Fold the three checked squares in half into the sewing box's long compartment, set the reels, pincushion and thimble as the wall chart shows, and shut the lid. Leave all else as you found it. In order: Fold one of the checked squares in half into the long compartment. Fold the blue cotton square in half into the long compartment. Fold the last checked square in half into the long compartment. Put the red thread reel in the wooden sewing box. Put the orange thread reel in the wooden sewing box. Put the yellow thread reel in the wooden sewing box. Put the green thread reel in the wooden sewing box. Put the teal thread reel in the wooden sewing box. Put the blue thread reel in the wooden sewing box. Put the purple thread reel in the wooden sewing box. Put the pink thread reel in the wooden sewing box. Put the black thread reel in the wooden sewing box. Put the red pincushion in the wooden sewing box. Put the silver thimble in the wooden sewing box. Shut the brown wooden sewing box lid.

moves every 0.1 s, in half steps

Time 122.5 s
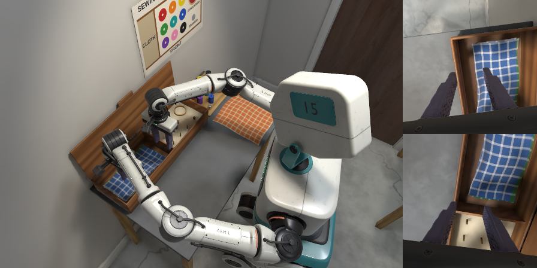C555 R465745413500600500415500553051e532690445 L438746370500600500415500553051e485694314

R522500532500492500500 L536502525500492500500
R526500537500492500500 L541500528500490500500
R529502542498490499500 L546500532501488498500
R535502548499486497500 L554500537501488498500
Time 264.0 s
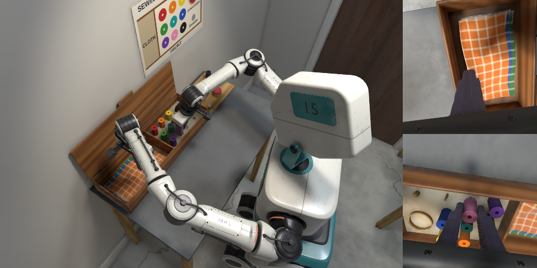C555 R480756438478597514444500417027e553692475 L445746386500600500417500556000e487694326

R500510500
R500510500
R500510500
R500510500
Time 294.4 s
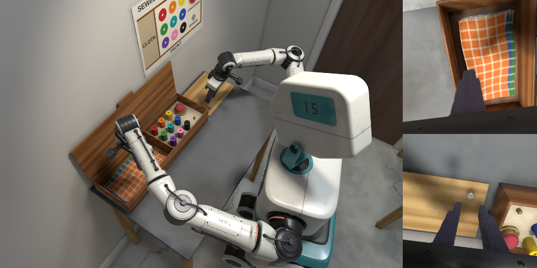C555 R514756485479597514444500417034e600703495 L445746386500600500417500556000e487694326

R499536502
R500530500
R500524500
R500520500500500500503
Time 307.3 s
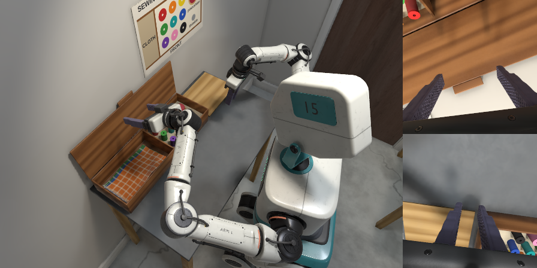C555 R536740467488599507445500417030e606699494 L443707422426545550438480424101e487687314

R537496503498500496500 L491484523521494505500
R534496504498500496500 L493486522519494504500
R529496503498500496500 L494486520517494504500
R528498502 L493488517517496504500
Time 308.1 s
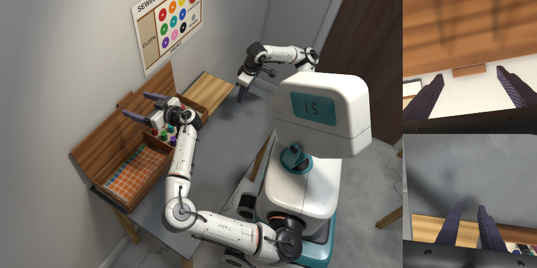C555 R548738468492600505445500417030e615704494 L440702430421529553443497418101e487691319

R513498502 L499492509508498503500
R509498501 L495496507507498500500
R507498500 L497498505
R504500501498502499500 L499498502502500501500
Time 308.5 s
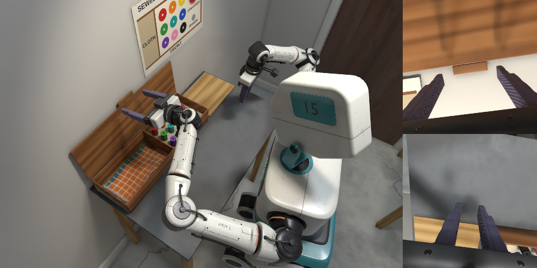C555 R550738468493600505445500417030e616704493 L440701431420526554444500417101e487692321

L502498501502500501500
R500500500500500500500
L500500500
R500500500
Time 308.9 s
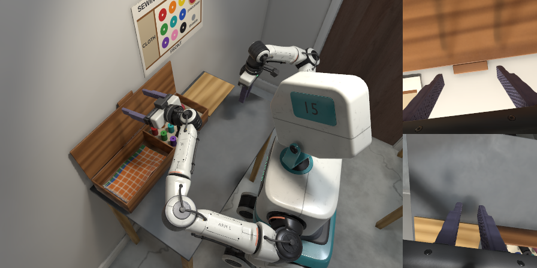C555 R550738468493600505444500417030e616704493 L440701431420526554444500417101e487692321

L496502502502500501500
L493502503502500504500
L491504506502500504500
L490504508502500504500
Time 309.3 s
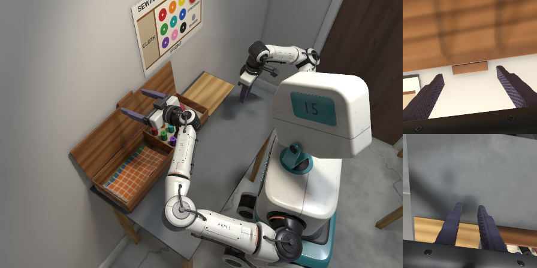C555 R550738468493600505444500417030e616705493 L438701432419523554444500417101e487693321

L487504508503500507500
L486506510504500508500
L483506510505500506500
L483504510505500506500
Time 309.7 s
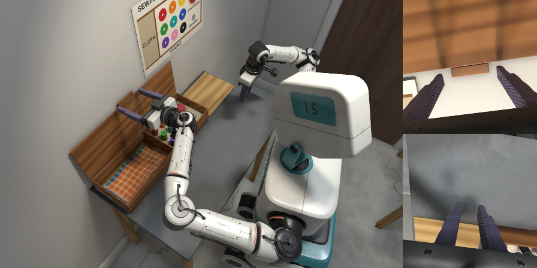C555 R550738468493600505444500417030e616705493 L435702434418517555444500417101e486696322

L486504510504500505500
L487504508502500504500
L487502508
L488502507
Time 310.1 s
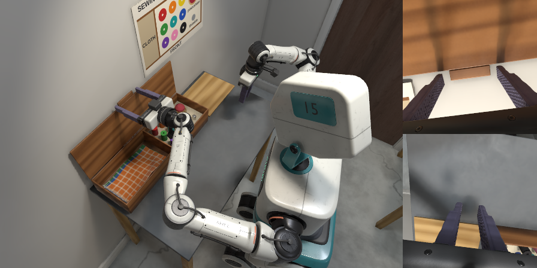C555 R550738468493600505444500417030e616705493 L432703436418515555444500417101e486698324

L491502506502500501500
L493502507
L492502504
L493500503
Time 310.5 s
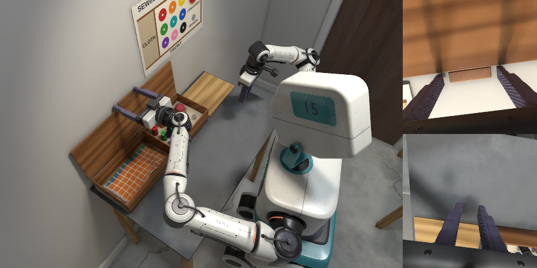C555 R550738468493600505444500417030e616705493 L430703437418514555444500417101e486699325

L496500502e502494504
L496500502
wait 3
L500500500500500500494
L500500500
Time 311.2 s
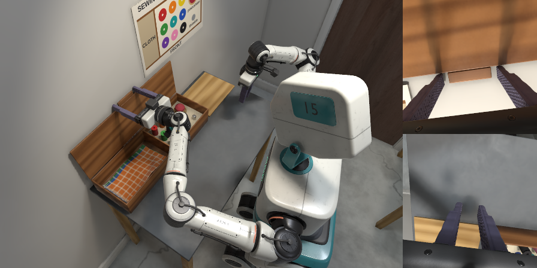C555 R550738468493600505444500417030e616705493 L429703438418514555444500417101e486698326

hold
hold
hold
L500500500500500500494
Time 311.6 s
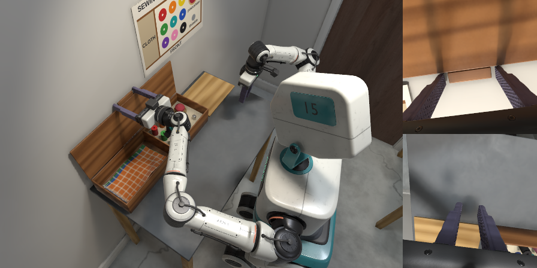C555 R550738468493600505444500417030e616705493 L429703438418514555444500417089e487698326

hold
L500500500500500500494
hold
L500500500500500500494
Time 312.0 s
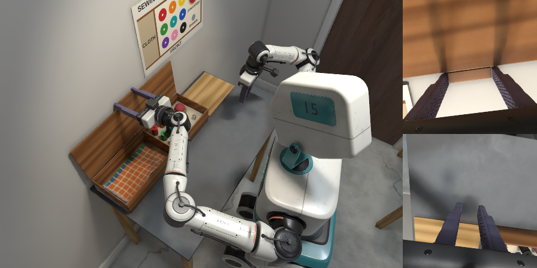C555 R550738468493600505444500417030e616705493 L429703438418514555444500417079e487698326

hold
L500500500500500500494
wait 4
L503500499
L505500496
L509500494498500499500
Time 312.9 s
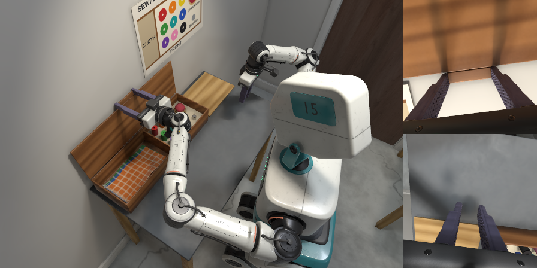C555 R550738468493600505444500417030e616705493 L430703437418513555444500417080e486698325

L512500493
L516500491
L519500486
L522500486498500496500
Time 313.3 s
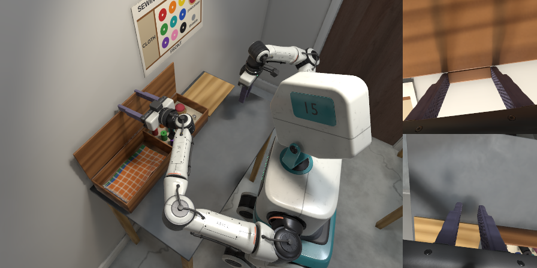C555 R550738468493600505444500417030e616705493 L433703435418514555444500417080e486698323

L523500484
L523502484
L526502484499500497500e500486486
L526504484498500496500e500486486
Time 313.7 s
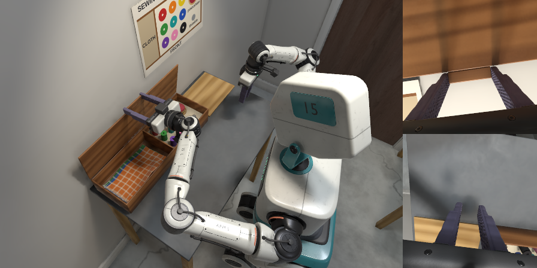C555 R550738468493600505444500417030e616705493 L439704431418516555445500417079e486696320

L526504484498500496500
L526506484
L523506484499500497500
L518506488
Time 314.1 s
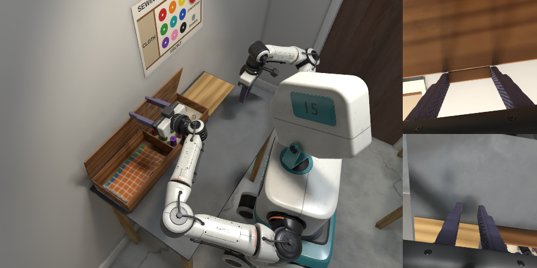C555 R550738468493600505444500417030e616705493 L444705428418518555445500417080e485696318

L517506490498500496500
L513504492
L510504492
L508502496
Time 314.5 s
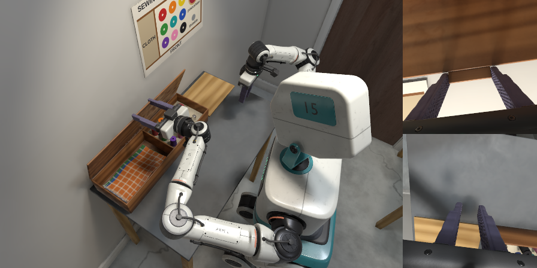C555 R550738468493600505444500417030e616705493 L447706426418519554445500417080e485696316

hold
L503500499
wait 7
L506500499
L508502496
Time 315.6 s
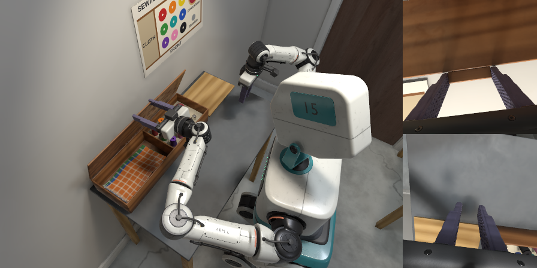C555 R550738468493600505444500417030e616705493 L447706426418519554445500417080e485696316

L512504493
L516506491499500497500
L521508487498500496500e501490491
L525512485
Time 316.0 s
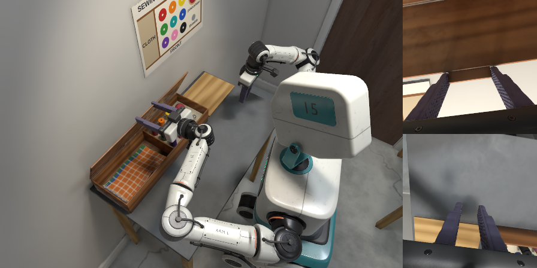C555 R550738468493600505444500417030e616705493 L451708424418520554445500417080e485696315

L528516483499500497500
L531520480498502496500
L534522479
L534526479498500496500
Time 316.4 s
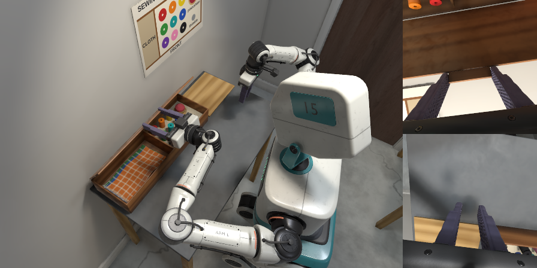C555 R550738468493600505444500417030e616705493 L456711420419522554444500417080e484697313

L532528481498500496500
L530530481498500496500e499502494
L530532481496500495500
L527532482
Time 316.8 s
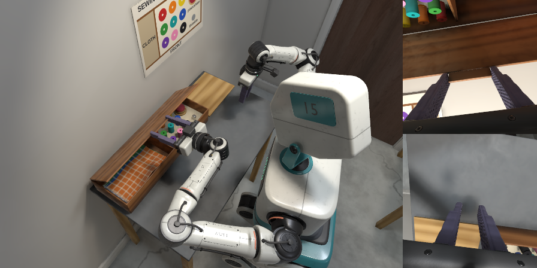C555 R550738468493600505444500417030e616705493 L463718416419524554445500417080e484698312

L526534484498500496500
L526536484498500496500
L525538485496500495500
L522538486
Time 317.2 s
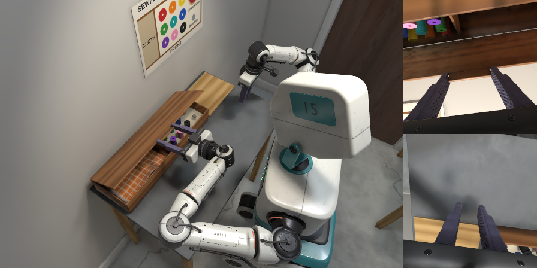C555 R550738468493600505444500417030e616705493 L469727412420527553445500417080e483702312

L520540489498502496500e499514502
L517538490498500496500e497512501
L514538490498500496500e499516504
L513538492498500496500e497518501
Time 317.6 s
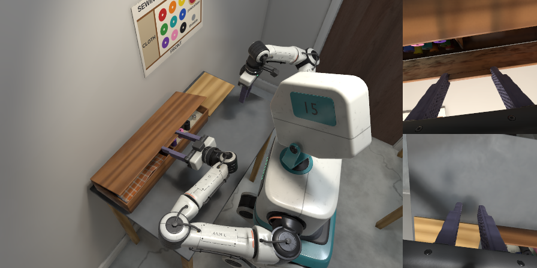C555 R550738468493600505444500417030e616705493 L472736409420529553445500417080e483706313

L512536493498500496500e497516501
L509534494
L508530496499500497500
L507528497498500496500
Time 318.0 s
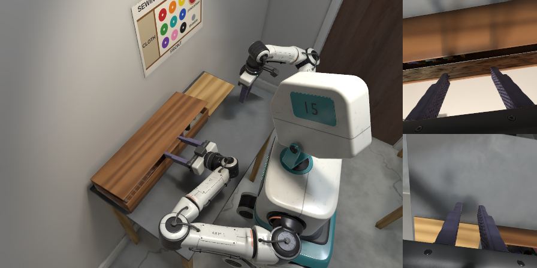C555 R550738468493600505444500417030e616705493 L474743408421531553445500417080e483710314

L505524496
L504520498
L504518498
L503516499
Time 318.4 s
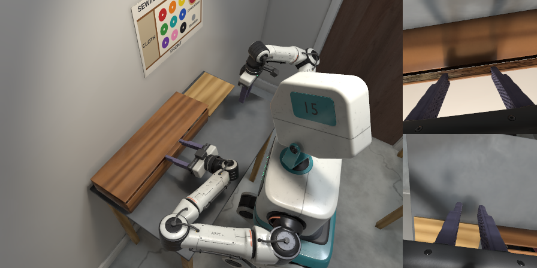C555 R550738468493600505444500417030e616705493 L475748407421532552445500417080e483713314

L503510499499500497500
L503508499
hold
L501502498498500499500
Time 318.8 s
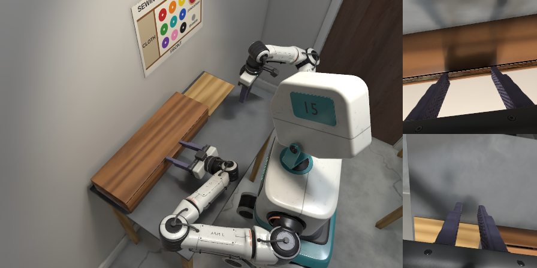C555 R550738468493600505444500417030e616705493 L475750407421533552445500417080e483714314

Le500490500
hold
hold
L502502501
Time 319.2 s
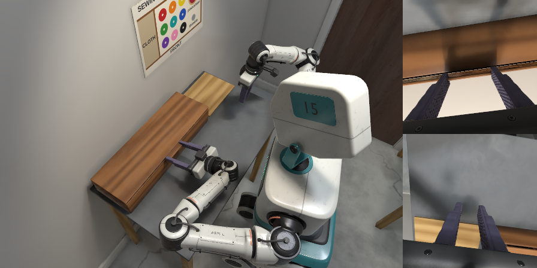C555 R550738468493600505444500417030e616705493 L475750407421533552445500417080e483713314

L503504499
L501506498
L501508498
L501506498
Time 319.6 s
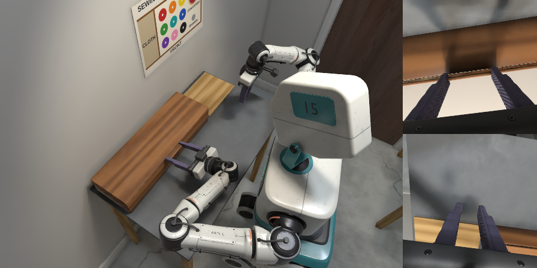C555 R550738468493600505444500417030e616705493 L475751407421533552445500417080e483714314

L502506501
hold
L500504500499500497500
hold
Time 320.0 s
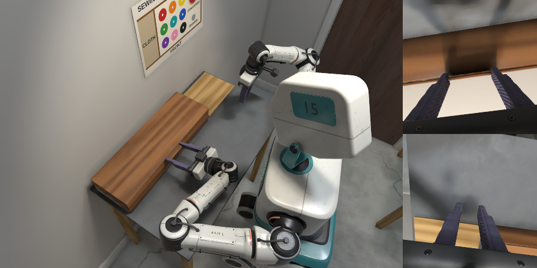C555 R550738468493600505444500417030e616705493 L475752407422534552445500417080e483714314

L500502500
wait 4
L500502500
hold
hold
R500500500500500500540 L500504500500500500525
R500500500500500500540
R500500500500500500540
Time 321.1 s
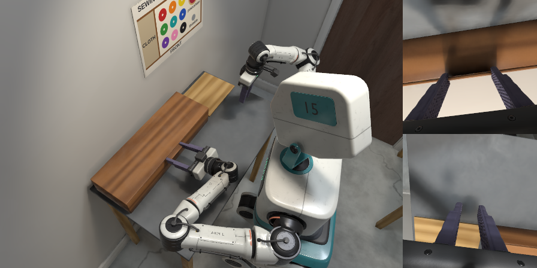C555 R551738468493600505444500417032e616705493 L475752407422534552445500417080e483715314

R500500500500500500540
R500500500500500500537
hold
L500498500
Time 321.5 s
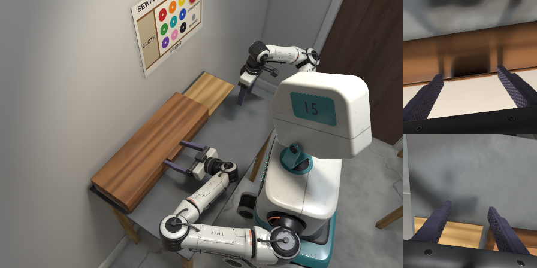C555 R551738468493600505444500417072e616705493 L475753407422534552445500417105e483715314

hold
hold
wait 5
L504498498498500499500
L509496494
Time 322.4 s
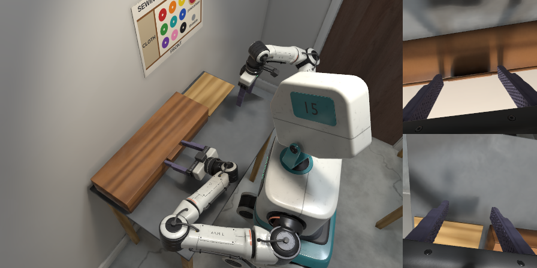C555 R551738468493600505444500417080e616705493 L475753407422534552445500417105e483715314

L515492489498500496500
L524488483496500492500
Re500500500 L530480474492500490500e500478493
L533474469490500486500e500468490
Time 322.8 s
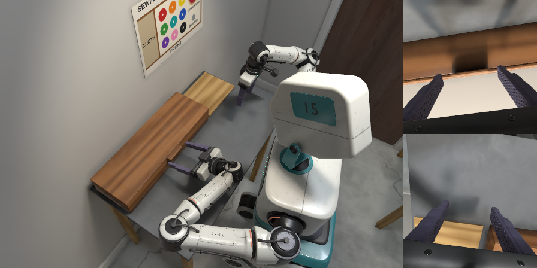C555 R551738468493600505444500417080e616705493 L480750403424540551444500417105e483712313

L530470470490500483500
L525470471488500482500
L520472475488500482500
L515474479490500483500
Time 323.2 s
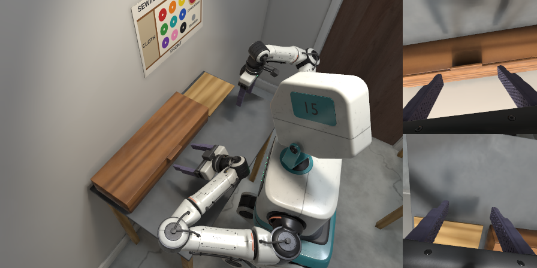C555 R551738468493600505444500417080e616705493 L486743397430554547444500417105e483706310

L512480482490500486500
L509484487492498490500
L507486490496498492500
L506490492496500495500
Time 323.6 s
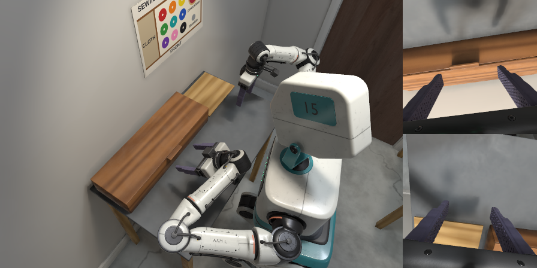C555 R551738468493600505444500417080e616705493 L489739393435563543445500417105e483703308

L502494494498500496500
L501498498
hold
hold
